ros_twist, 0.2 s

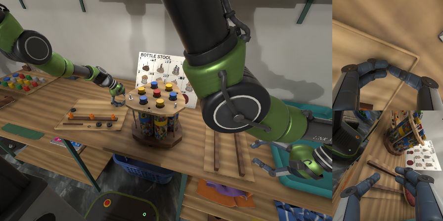R 231 -566 177, 41 74 -54, 63 19 75, 32, tips 0 -25 145, 12 24 147, -12 24 147. L 552 118 6, 3 -5 -100, 50 -86 6, 2, tips 0 11 129, 12 -8 131, -12 -8 131. Base. Camera -124 -343 604, 74 18 -64, 24 -97 0

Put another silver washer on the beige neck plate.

right_twist: {linear: {x: 0.000, y: 0.000, z: 0.000}, angular: {x: 0.00, y: 0.00, z: 0.00}}
right_gripper: {position: 0.031}
right_thumb: {thumb_x: 0.000, thumb_y: 0.000, thumb_z: 0.000}
right_index: {index_x: 0.000, index_y: 0.000, index_z: 0.000}
right_middle: {middle_x: 0.000, middle_y: 0.000, middle_z: 0.000}
left_twist: {linear: {x: -0.001, y: 0.002, z: 0.030}, angular: {x: 0.00, y: 0.00, z: 0.00}}
left_gripper: {position: 0.000}
left_thumb: {thumb_x: 0.000, thumb_y: 0.001, thumb_z: -0.002}
left_index: {index_x: 0.000, index_y: 0.000, index_z: 0.000}
left_middle: {middle_x: 0.000, middle_y: 0.002, middle_z: -0.001}
cmd_vel: {linear: {x: 0.000, y: 0.000}, angular: {z: 0.00}}
